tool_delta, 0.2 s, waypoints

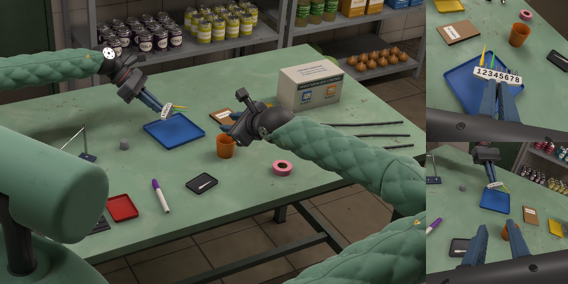R 88 921 1409, -48 48 74, 57 -47 67, 30. L -111 1035 1650, 77 62 -17, -20 -3 -98, 6. Camera 1128, 3 57 82, 100 -5 0

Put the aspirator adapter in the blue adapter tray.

R499500501500500500500 L475496526501500498494
